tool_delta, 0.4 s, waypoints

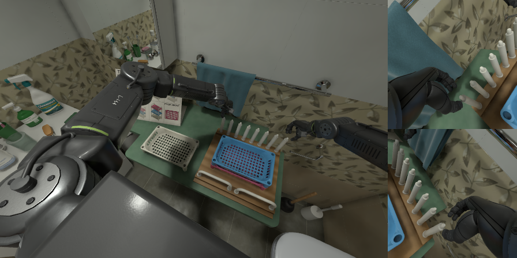R 448 535 382, 0 100 0, 3 0 100, 28, tips 13 19 104, 20 60 105, 5 60 105, -8 33 56, -18 33 50. L 161 532 516, 0 100 0, -66 0 -75, 29, tips 12 -18 105, 20 -60 105, 5 -60 105, -8 -34 56, -18 -33 50. Base. Head 28 52. Camera 708, 0 79 62, 100 0 0

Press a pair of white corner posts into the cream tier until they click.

R502500557500500500501t500500500i500500500m500500500r500501500l499500500 L499499558500500500501t500500500i500500500m500500500r500500500l500500500 B500500500
